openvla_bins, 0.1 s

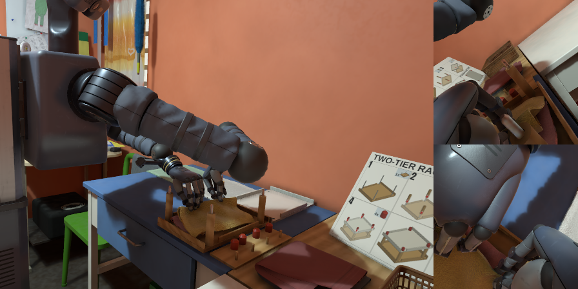R 2 179 1034, 24 96 -13, -66 26 70, 0, tips 15 34 125, 22 49 125, 4 50 126, -12 47 122, -28 49 109. L -81 190 952, 23 96 -14, -67 26 69, 0, tips 15 -39 123, 22 -55 126, 5 -55 125, -13 -50 122, -28 -50 110. Base. Camera 432, 7 -98 -18

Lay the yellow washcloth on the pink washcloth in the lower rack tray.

125 131 131 127 128 126 0 128 128 128 128 128 128 128 128 128 128 128 128 128 128 128 126 131 131 128 128 128 0 128 128 128 128 128 128 128 128 128 128 128 128 128 128 128 128 128 128
